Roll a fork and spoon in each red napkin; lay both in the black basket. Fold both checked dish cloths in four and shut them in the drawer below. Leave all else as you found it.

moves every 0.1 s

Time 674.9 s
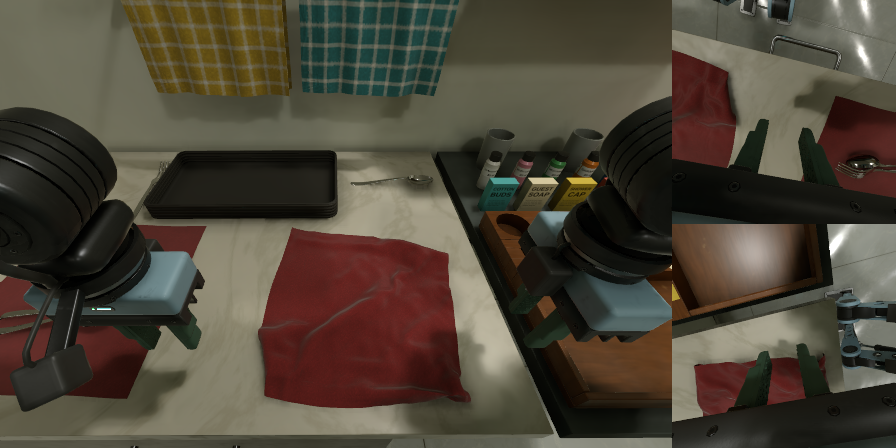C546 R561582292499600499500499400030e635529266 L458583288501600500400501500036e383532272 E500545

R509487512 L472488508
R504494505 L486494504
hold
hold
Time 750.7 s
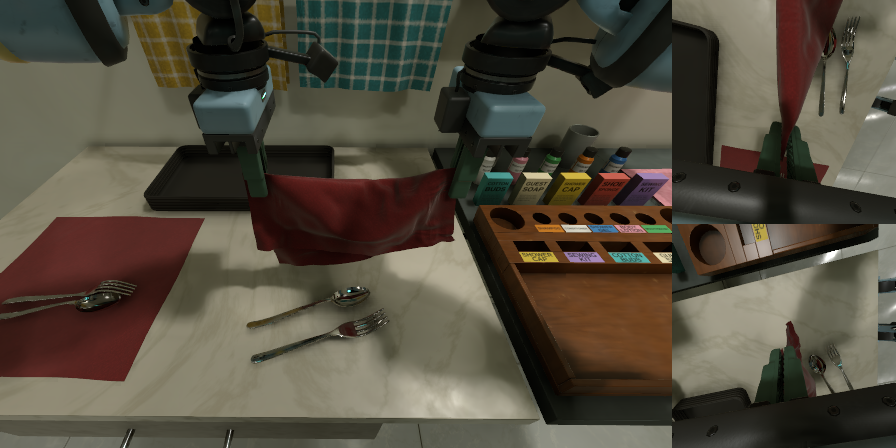C546 R543560326500600500500500400003e608518285 L482560327500600499499499400008e417507286 E500545

R500485518e489493503 L500485517
R500485518 L500485517
R500485517 L500484517
R500486516500500500500 L501485516
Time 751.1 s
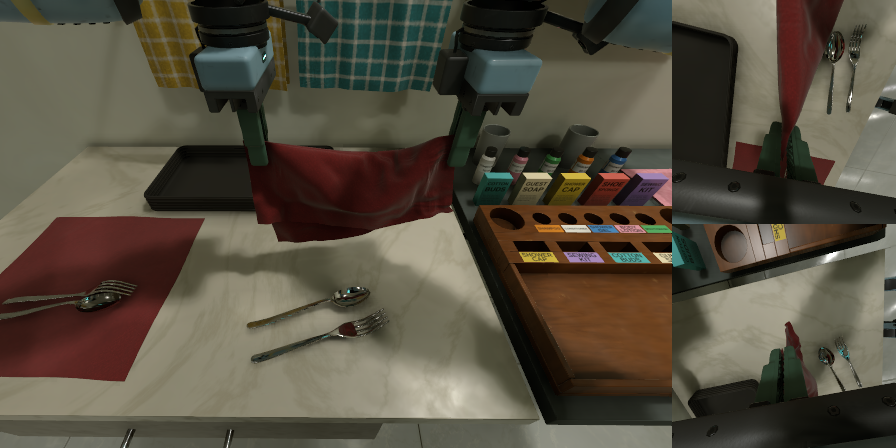C546 R543553334500600500500500400003e602515287 L482553335500600499499499400008e422506287 E500545

R500492510 L501491510
hold
hold
hold
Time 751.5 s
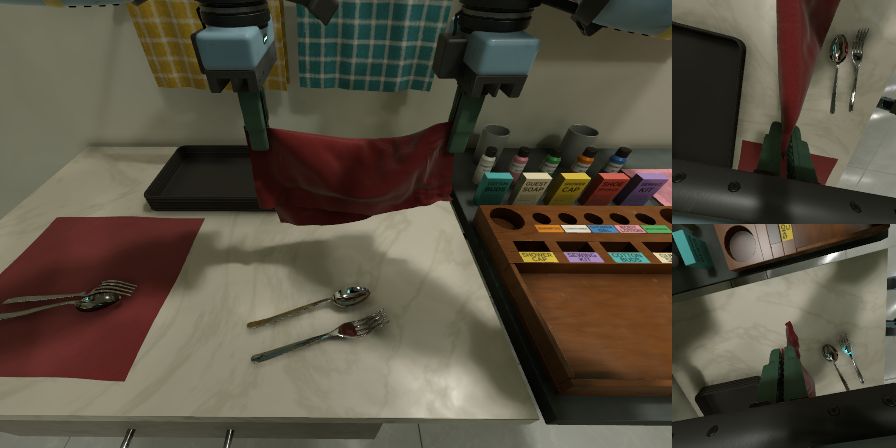C546 R543551336500600500500500400003e600515288 L482551337500600499499499400008e424506287 E500545

hold
hold
hold
hold
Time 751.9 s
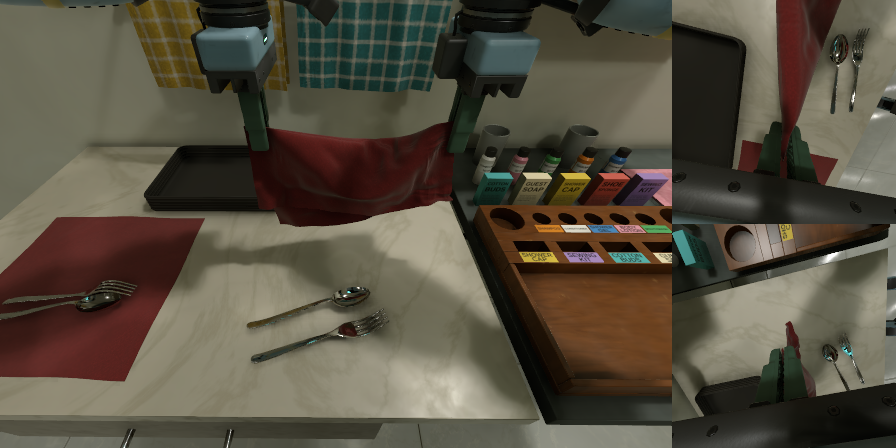C546 R543551336500600500500500400003e600515287 L482551337500600499499499400008e424506287 E500545

hold
hold
hold
hold
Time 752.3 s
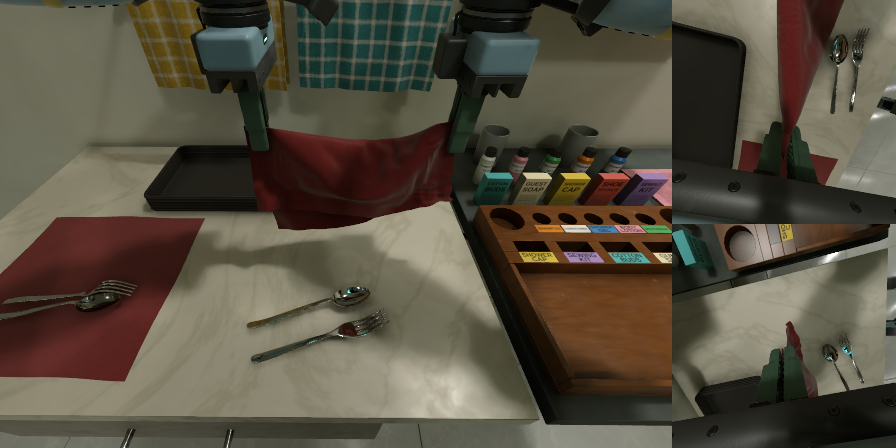C546 R543551336500600500500500400003e600515288 L482551337500600499499499400008e424506287 E500545

hold
hold
hold
hold
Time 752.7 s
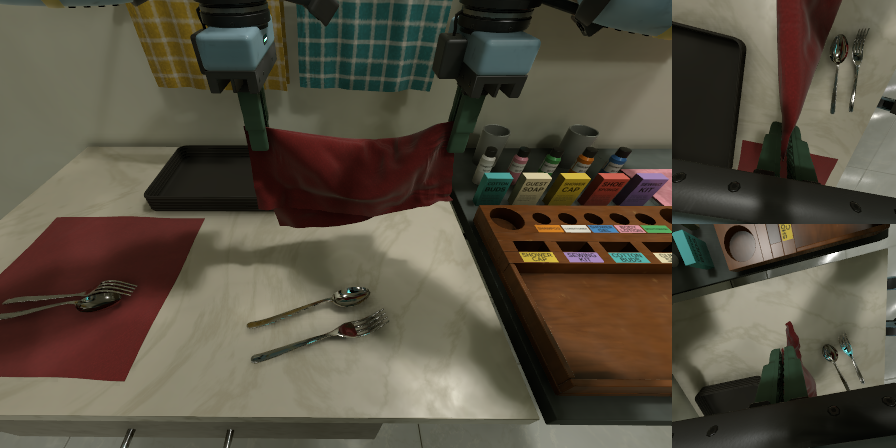C546 R543551336500600500500500400003e600515288 L482551337500600499499499400008e424506287 E500545

hold
hold
hold
hold
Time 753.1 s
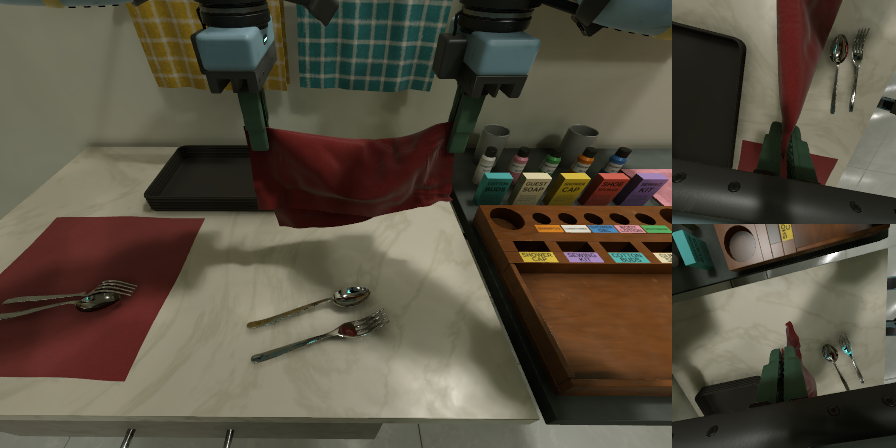C546 R543551336500600500500500400003e600515288 L482551337500600499499499400008e424506287 E500545

hold
hold
R488500492 L487501492
R476501484 L475503484e470497488
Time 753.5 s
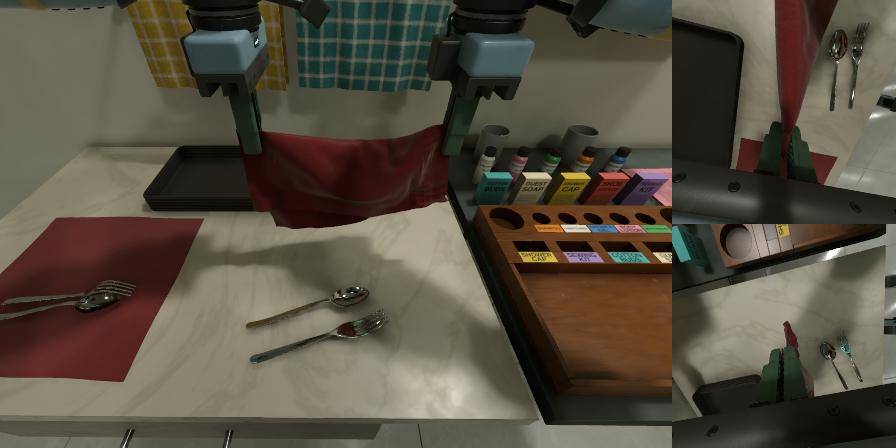C546 R540551334500600500500500400003e599514288 L478551335500600499499499400008e421506286 E500545

R470502481 L469503480e465497485
R471502481 L470502480e466500485
R473502481 L471502481e467502484
R473503481 L471503481e469502483
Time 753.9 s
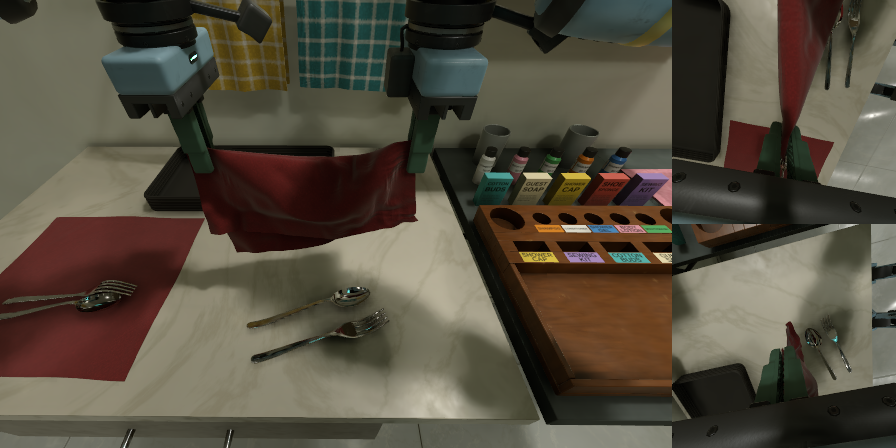C546 R527552326500600500500500400003e595513289 L465552326500600500499500400008e406505280 E500545

R471502481 L471503480e469507484
R472503481 L472504480e470514487
R477510483 L476510483e474516489
R481517485 L480517485
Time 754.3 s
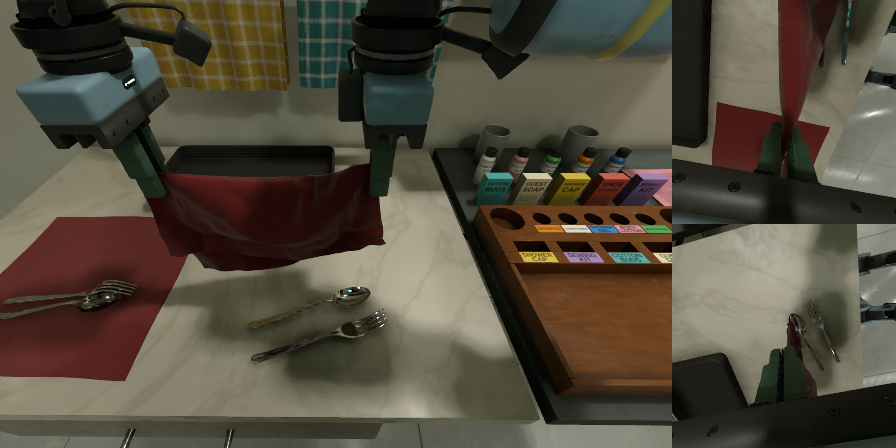C546 R516555318500600500500500400003e588512291 L454556318500600500499500400008e394510274 E500545

R483520486e492503503 L483520486
R484520489 L484520489
R490522501 L489522501
R496525514 L496525514
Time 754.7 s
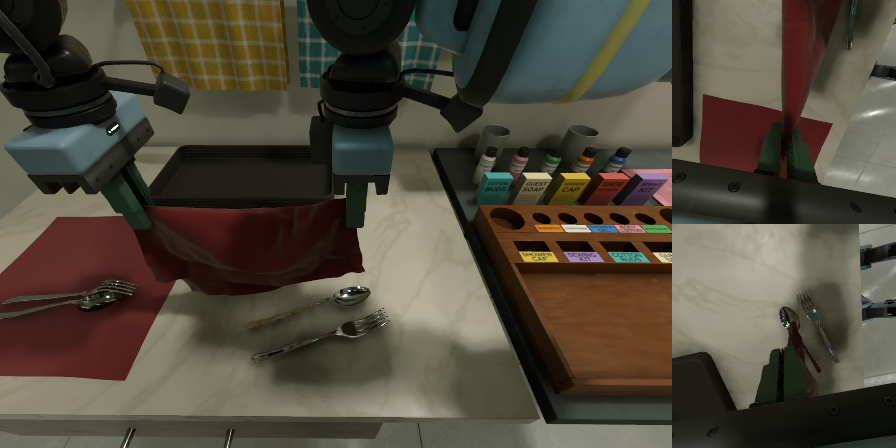C546 R511565316500600500500500400003e585515293 L448565316500600499499499400008e387516270 E500545

R499527521 L499527521
R499528522 L499527522
R498527521 L499527521e506509510
R498525521 L499526521e506508509
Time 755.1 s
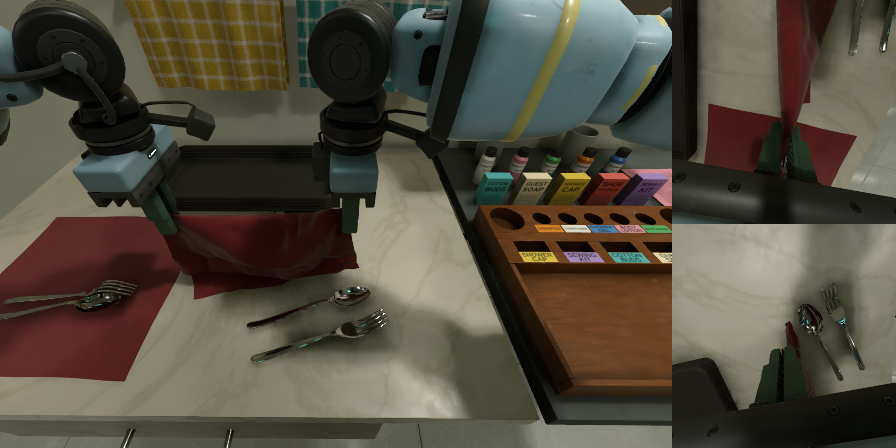C546 R510577325500600499500499400003e582522296 L448577325500600499499499400008e389521275 E500545

R499523521 L499523522
R500520521 L500519521
R500518521 L500518521
R500518521e490509503 L501518521
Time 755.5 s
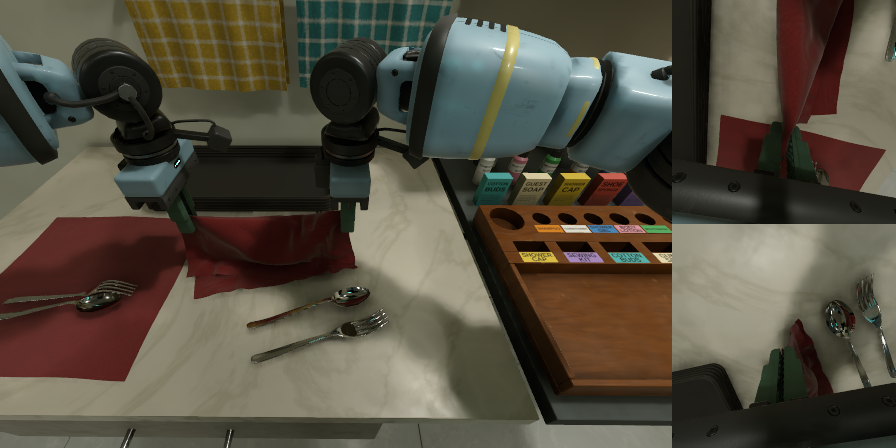C546 R510585334500600499500499400003e578528297 L447586335500600499499499400008e393525280 E500545

R500519521e490508503 L501519522
R500519521 L500519522
R500518521 L500518521
R500518521 L501518520
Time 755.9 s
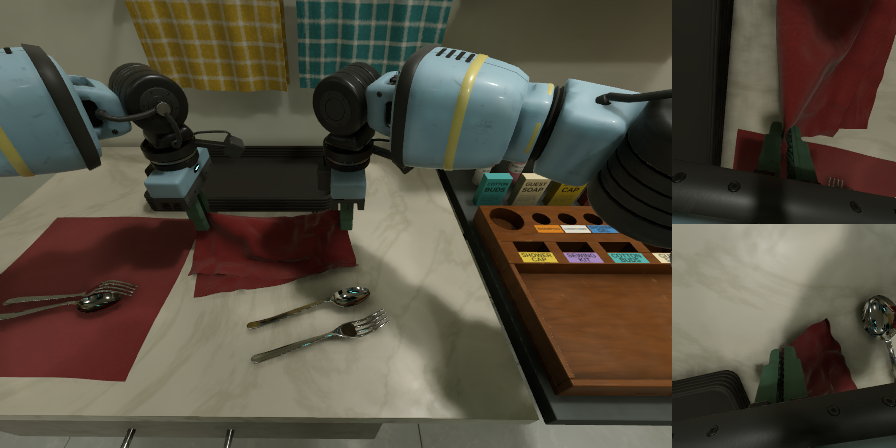C546 R510594344500600499500499400003e573533299 L448595344500600499499499400008e398529285 E500545

R500515517 L501514518501500499500
R500513513 L500512514
R500510512 L500510512
R500511512 L500511511
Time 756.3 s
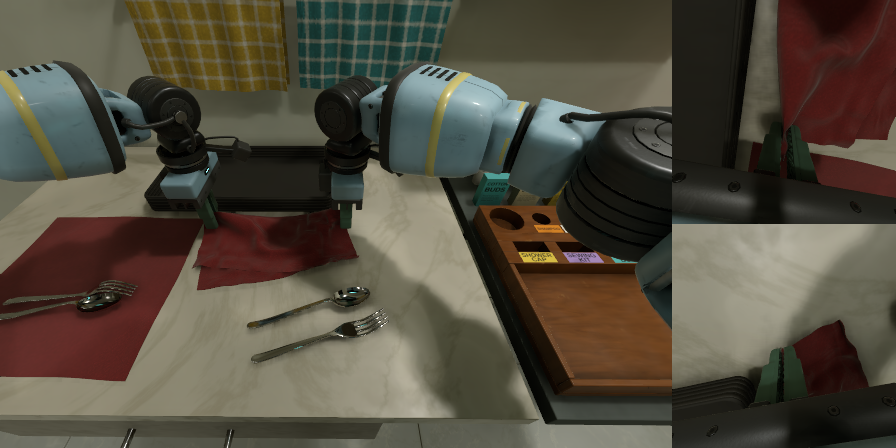C546 R510599350500600500500500400003e569538299 L448600350501600499499499400008e402533288 E500545

R500511512 L501511512
R500510511 L500510511
R500506506 L500506507
hold
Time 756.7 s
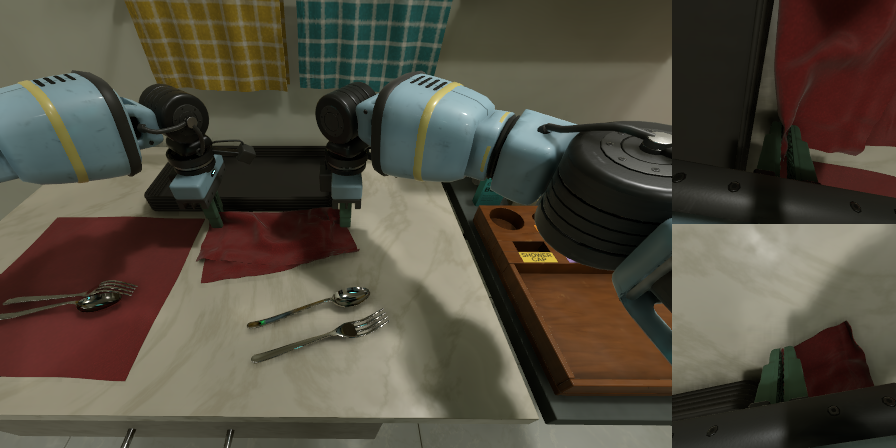C546 R510602353500600500500500400003e565541299 L448603354500600499499499400008e406536290 E500545

hold
R501503500500500500519 L500500499500500500514
R501501499 L500498498
R501489498 L499488498
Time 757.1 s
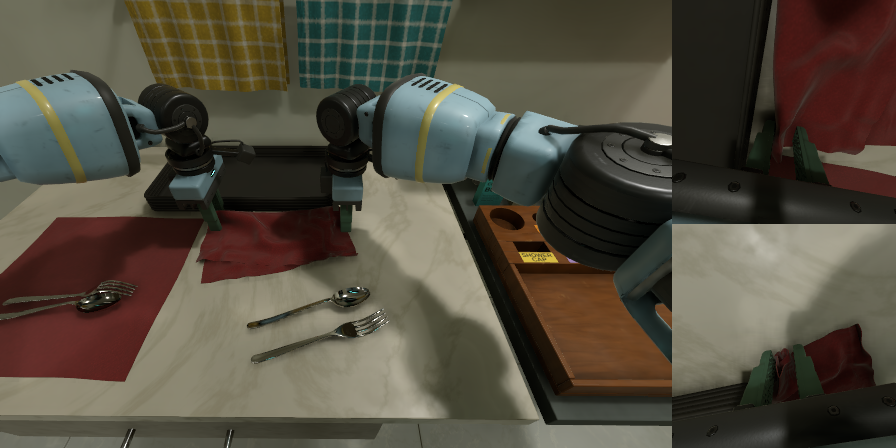C546 R510602353500600500500500400022e565541299 L448603353500600499499499400022e405536290 E500545

R501476498 L498477499
R501471499e501483499 L498472499e499483497
R503474497500502500500e503482499 L498475497500501500500e498485496
R509482488500508500500 L494482488500508500500
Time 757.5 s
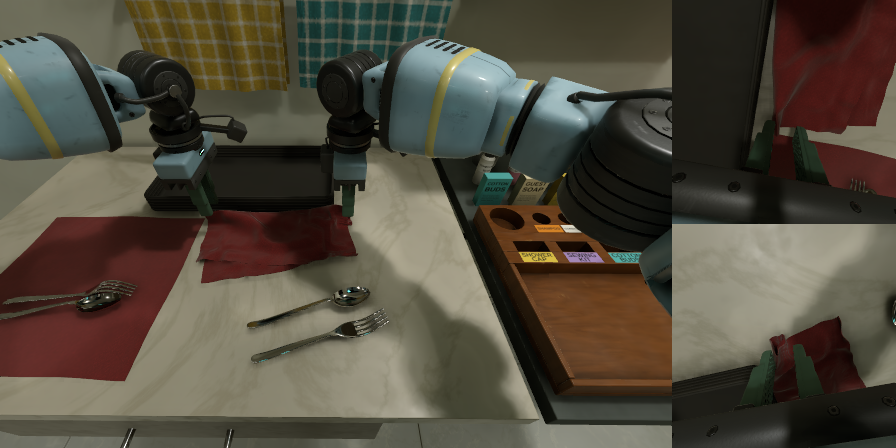C546 R511591352500600500497500400022e567535299 L447591352501600500497500400022e404530288 E500545

R515489479500514500503 L490489480500515500503
R519493475500518500500 L488493475500518500500
R519492474500519500500 L488493474500518500500
R519493474499518500500 L487493474499518500500
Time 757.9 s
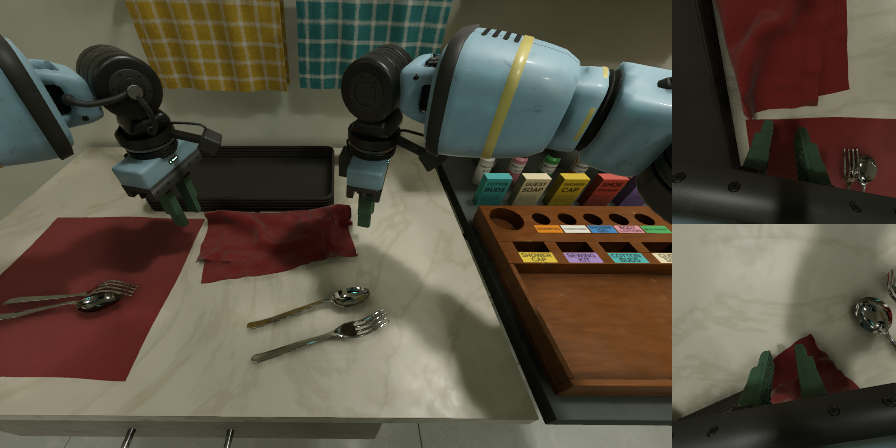C546 R519587341500600501471500404025e582530297 L442588341500600500471500404025e395528282 E500545

R518493474499518500500e528488492 L487493475499519500500
R519493474499519500500e527488491 L488493475500519500500e480497482
R518493474500519500503 L488494474500518500503e481495481
R519492475500518500500 L488493474500518500500e481497480
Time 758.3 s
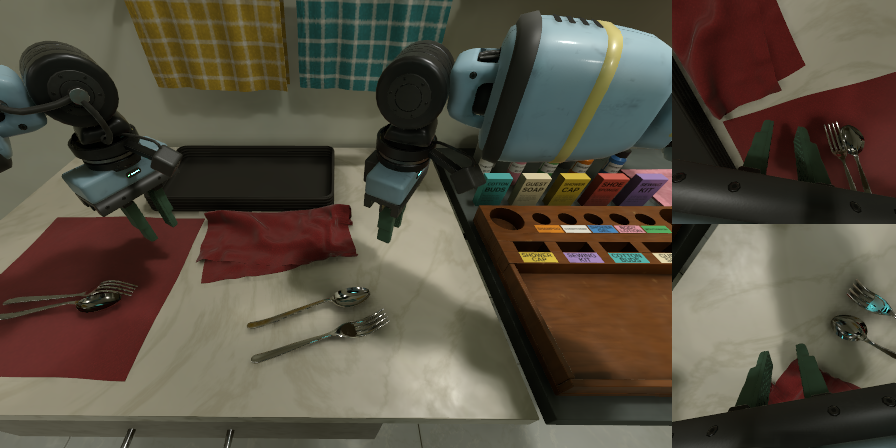C546 R527584330500600501446500416028e594525293 L436585330500600500445500416025e385527274 E500545

R518494476499517499500 L489494476499516500500
R511496485499511499500 L493496486499510500500
hold
hold
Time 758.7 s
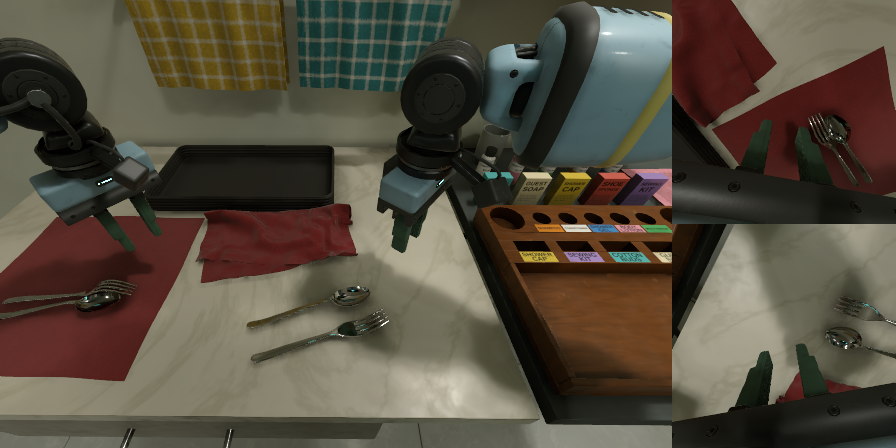C546 R531582324500600500435500424028e601523290 L434583325500600500435500424028e381527269 E500545

hold
hold
hold
R504501492500506500500 L508501492500507500500
R508502484500513500500 L517502484500513500500
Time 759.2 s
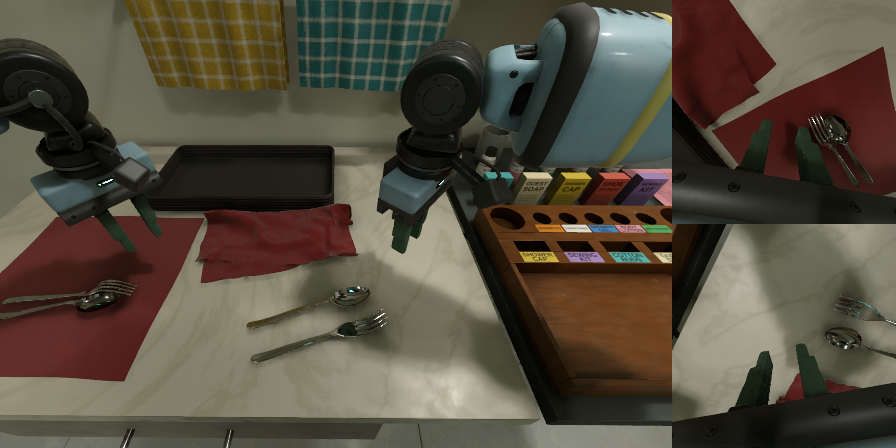C546 R532583323501600499433500426028e602523290 L435583324500600499432500426028e381527269 E500545

R511502480501515500500 L521501480500515500500
R511501481500515500500 L521501480500515500500
R511501481500516500500 L521502480500516500500
R510502481500516500500e514496491 L521502481500515500500
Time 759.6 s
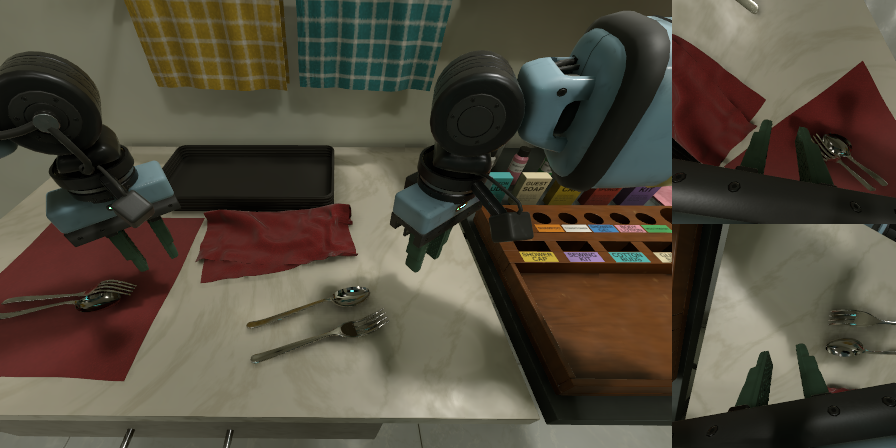C546 R536583315500600500417500444028e608522286 L444584315500600500417500444028e382527270 E500545

R510502481500515500500e513495491 L521502481500515500500
R510502481500515500500e513497491 L520502481500515499500
R510502481500515500500e512497491 L520502481500515499500
R510502481499515500500 L520502481499515500500
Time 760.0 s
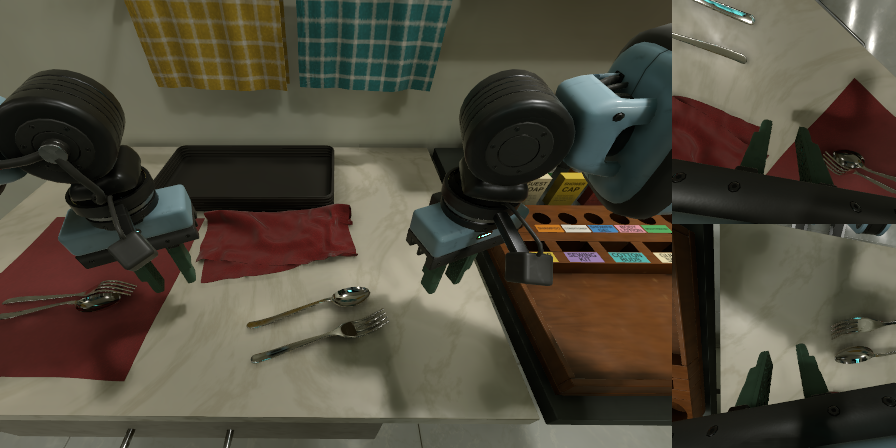C546 R541584306500600500406500465028e614521282 L454585307501600500407500464028e384526272 E500545

R511502481500515500500 L520501481500515500500
R510502483500514500500 L519502482500514500500
R506501489500508500500 L511501489500509500500
L504501497
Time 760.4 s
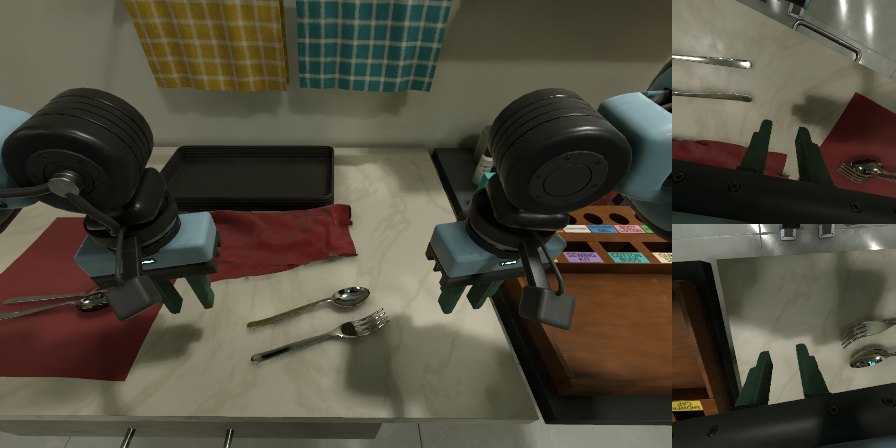C546 R545585299500600500401500483028e619521279 L461586300500600500401500483028e388526276 E500545

hold
hold
hold
B500502500
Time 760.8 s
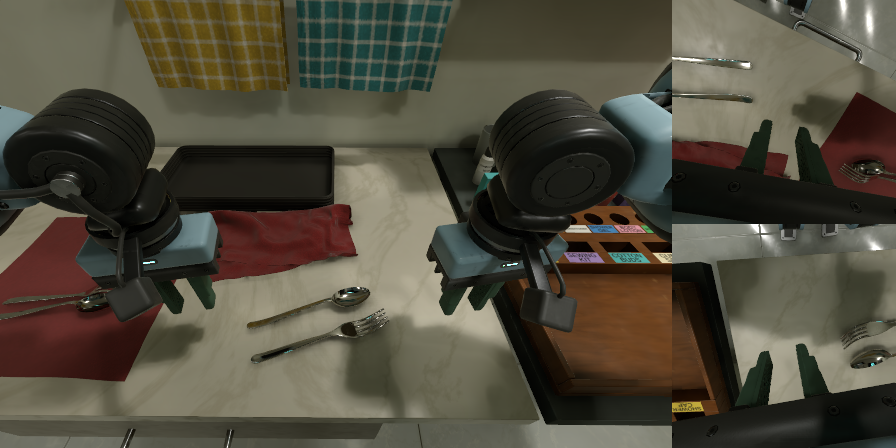C546 R545585299500600500401500483028e619521279 L461586300500600500401500483028e388526276 E500545

B500505500
L499500500 B500508500
B500511500
B500514500
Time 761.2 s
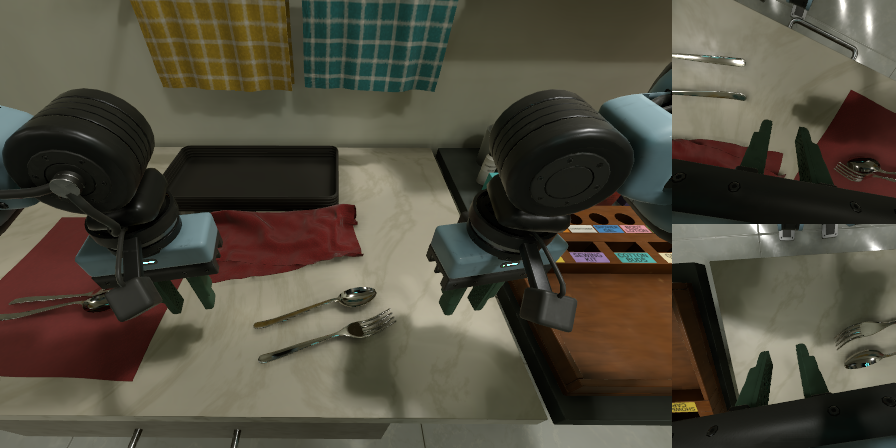C546 R545585299500600500402500483028e619521279 L461586300500600500401500483028e388526276 E500545

B500517500
B500520500
B500523500
B500526500
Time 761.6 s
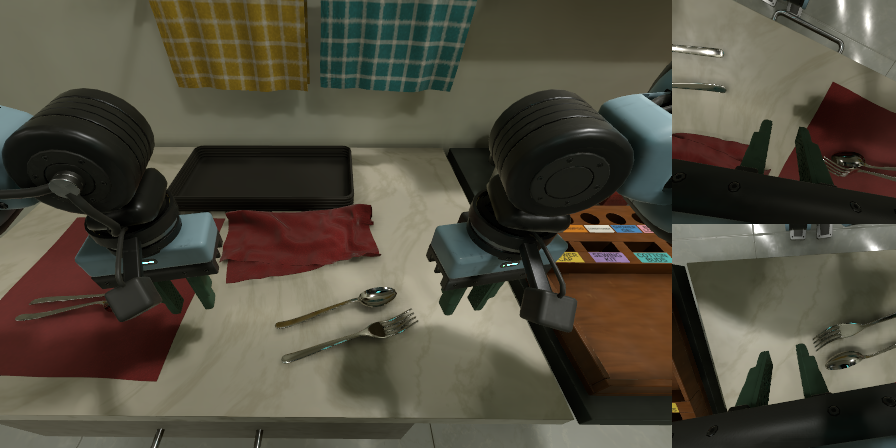C546 R545585299500600500402500483028e619521279 L461586300500600500401500483028e388526276 E500545

B500528500
B500530500
B500532500
B500534500
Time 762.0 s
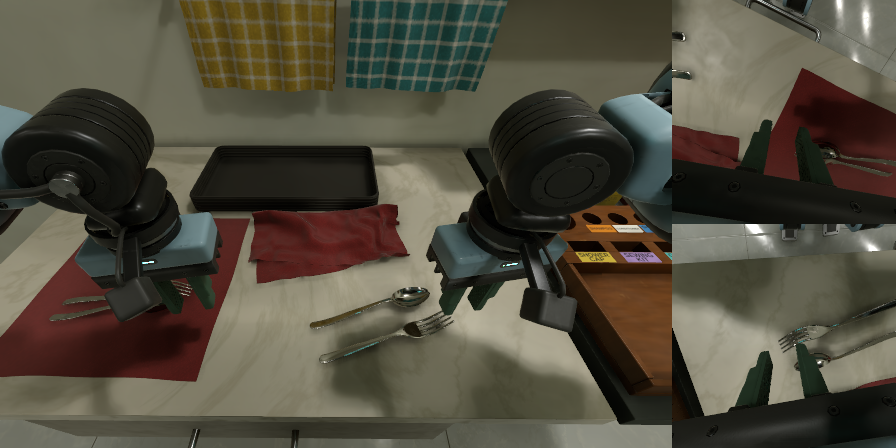C546 R545585299500600500402500483028e619521279 L461586300500600500401500483028e388526276 E500545

B500536500
B500537500
B500537500
B500538500
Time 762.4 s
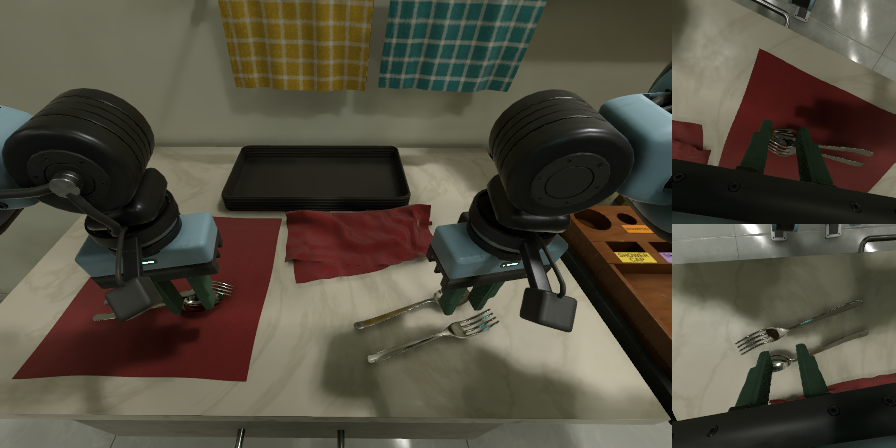C546 R545585299500600500402500483028e619521279 L461586300500600500401500483028e388526276 E500545

B500539500
B500539500
B500540500
B500538500
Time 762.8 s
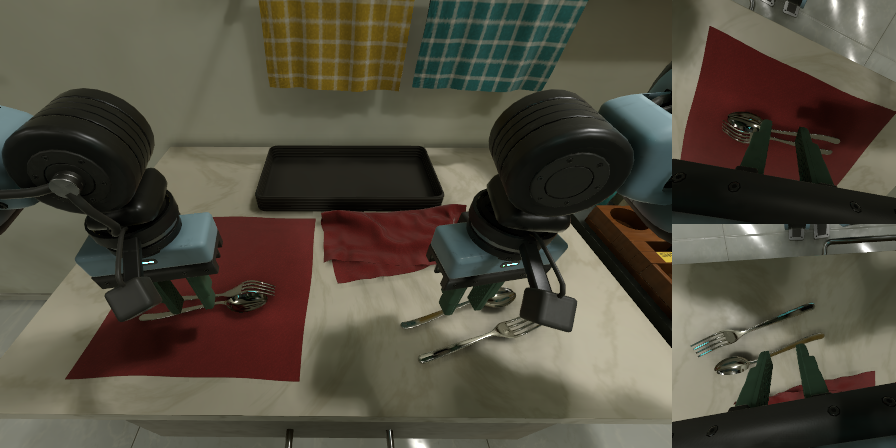C546 R545585299500600500402500483028e619521279 L461586300500600500401500483028e388526276 E500545

B500538500
B500537500
B500536500
B500535500
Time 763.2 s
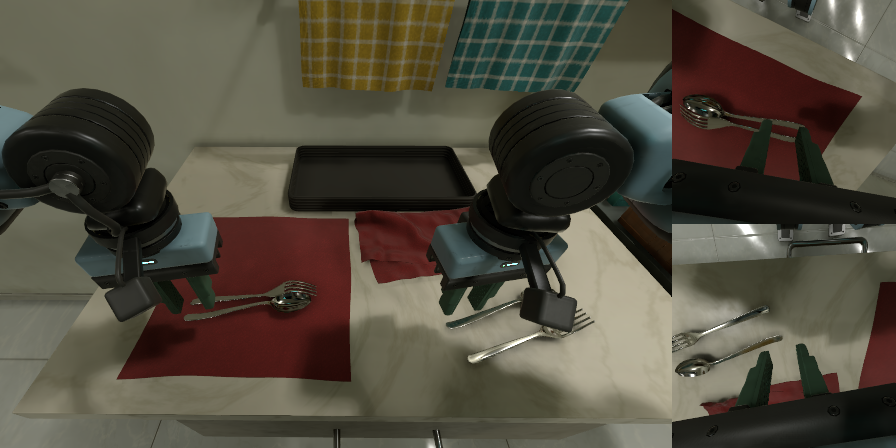C546 R545585299500600500402500483028e619521279 L461586300500600500401500483028e388526276 E500545

B500533500
B500531500
B500529500
B500526500
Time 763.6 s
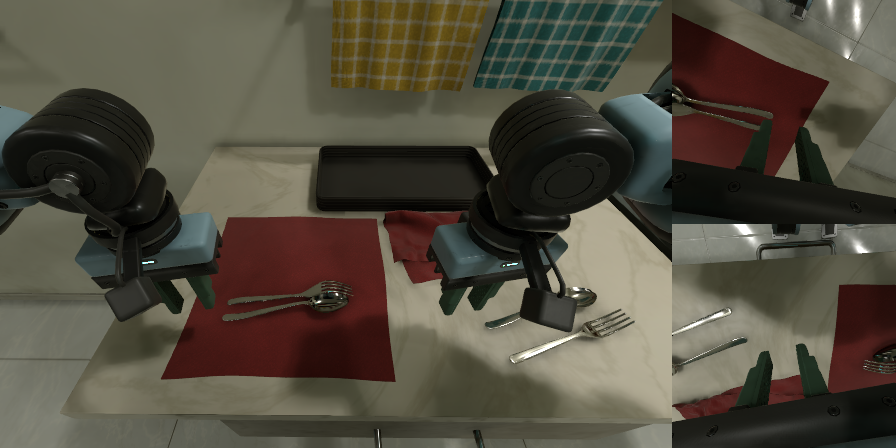C546 R545585299500600500402500483028e619521279 L461586300500600500401500483028e388526276 E500545

B500524500
B500521500
B500518500
B500515500
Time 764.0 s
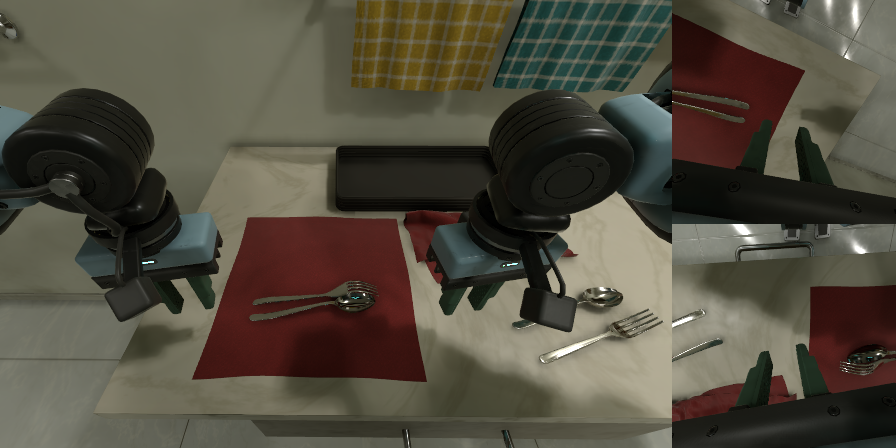C546 R545585299500600500402500483028e619521279 L461586300500600500401500483028e388526276 E500545

B500513500
B500510500
B500506500
hold
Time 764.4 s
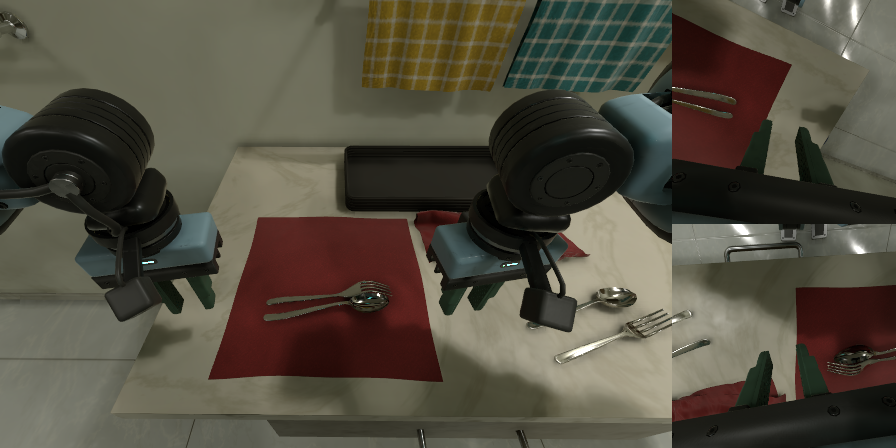C546 R545585299500600500402500483028e619521279 L461586300500600500401500483028e388526276 E500545

R501500500
hold
hold
hold
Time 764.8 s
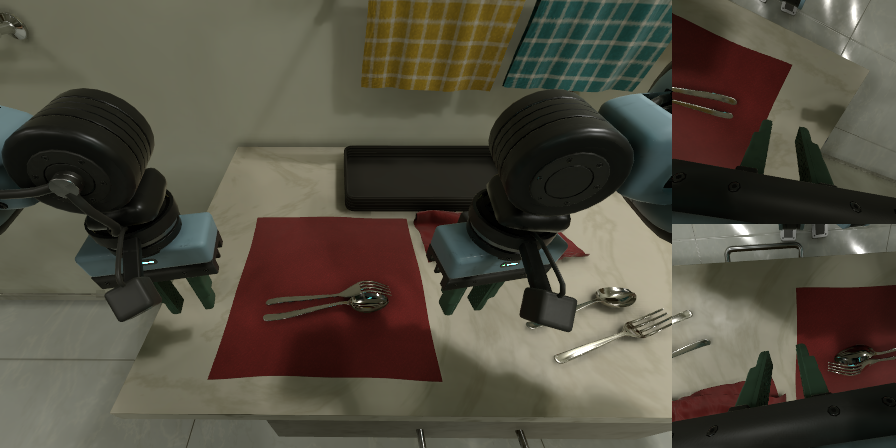C546 R545585299500600500402500483028e619521279 L461586300500600500401500483028e388526276 E500545

R495506492500502500500 L504506492500502500500
R491512484500505500500 L509513485500505500500
R489515482500506500500 L511516482500506500500
R489515482500506500500 L511515482500506500500
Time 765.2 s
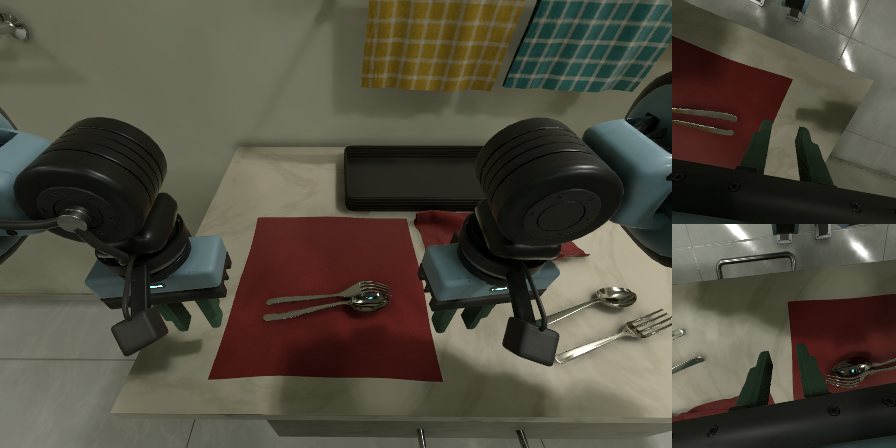C546 R542589294500600500401500488028e617522281 L464590295500600500401500489028e389527277 E500545

R489515481500506500500 L511515481500506500500
R489515482500506500497 L511515482500505500497
R489514482500506501500 L510515482500505500500
R489513483500505501500e488501508 L510514483500505500500e510502507
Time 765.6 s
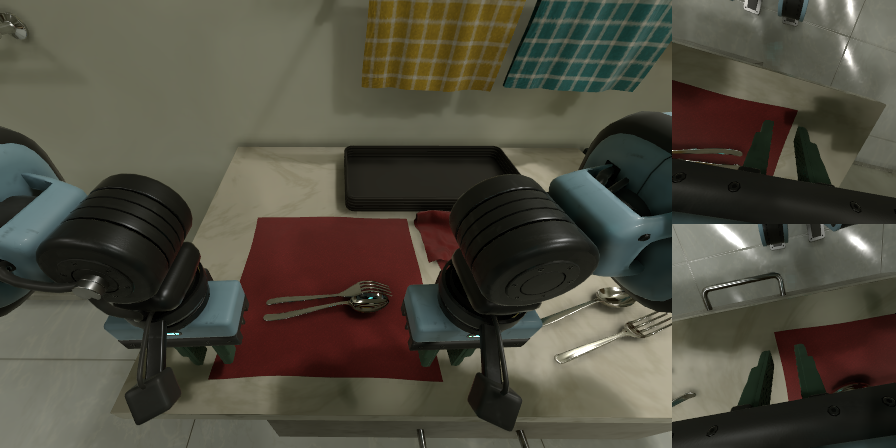C546 R537596286500600500400500498025e612524285 L469597286500600500400500497025e393530281 E500545

R494508490500503500500 L506508490500503500500
R498503497 L502502497
hold
hold
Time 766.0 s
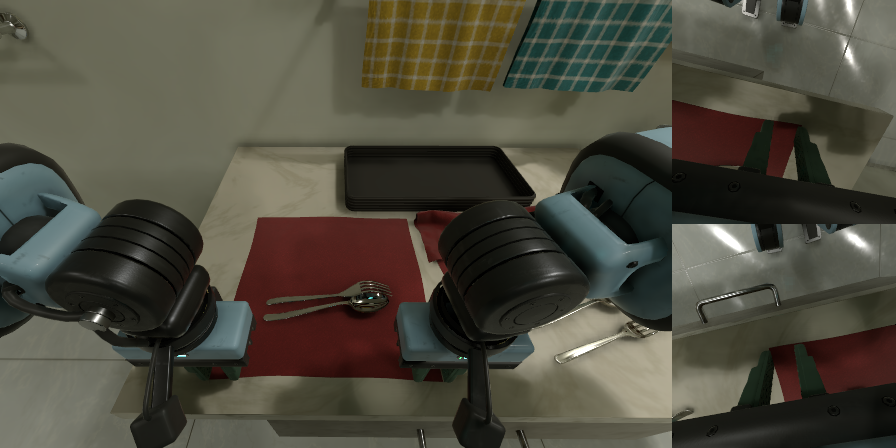C546 R535598283500600500400500500025e610524286 L471599284500600500400500500025e395530282 E500545

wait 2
R499504499 L500504500
R499507499 L500508501
R499509499 L500509501
R498508499 L500508501
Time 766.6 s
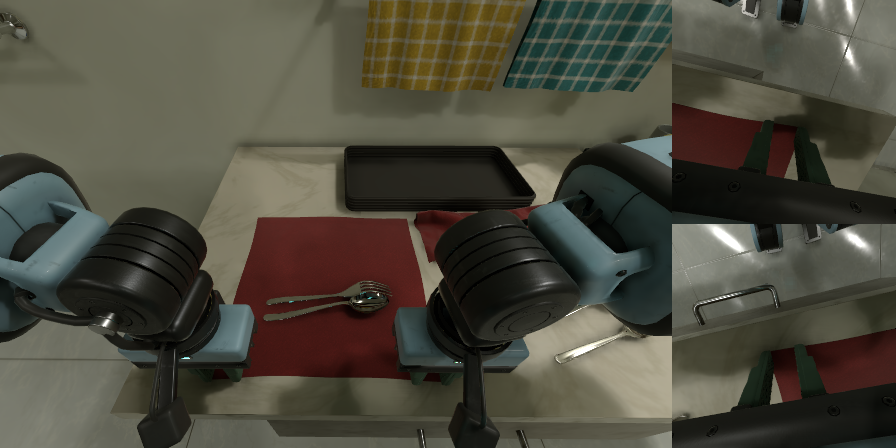C546 R535601283500600500400500500025e609525287 L471601284500600500400500500025e395532283 E500545

R499505499 L500505500
R500502500 L500502500
hold
hold
R500501500 L500501500
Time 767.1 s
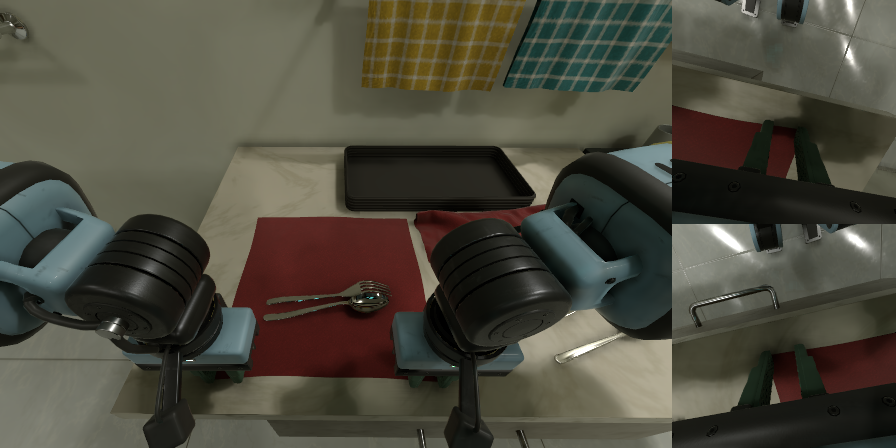C546 R534602283500600500400500500025e609526287 L471603284500600500400500500025e395533283 E500545

L500502500
R500502500 L500502500
R500503500 L500502500
R500503500 L500503500
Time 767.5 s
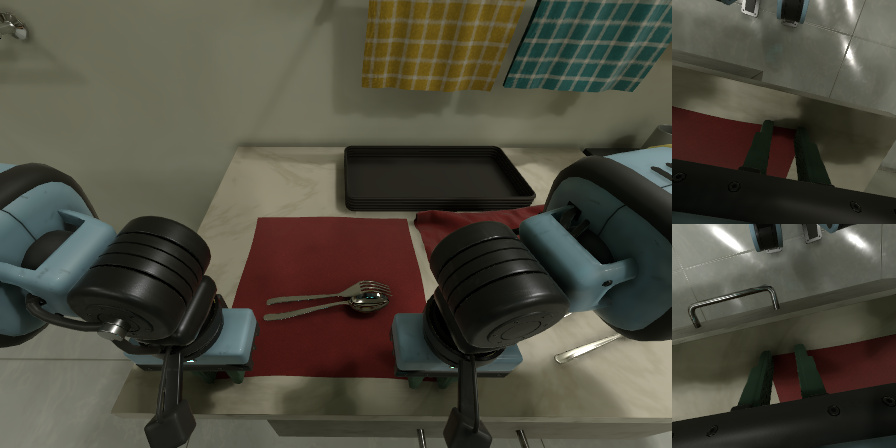C546 R534603283500600500400500500025e609526287 L471603284500600500400500500025e395533283 E500545

R500503500
hold
hold
R500502500500500500496 L500503500500500500497
R499502500 L501503500
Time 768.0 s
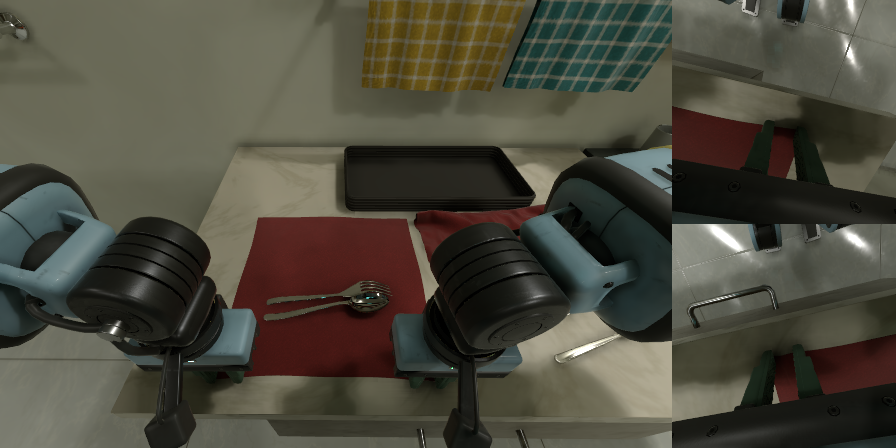C546 R534603283500600500400500500021e609527288 L471603284500600501400500500022e395533283 E500545

R499502500500500500496 L501502500500500500494
R498502500 L501502500
R498502500499500499496 L502503500499501501496
L502503500
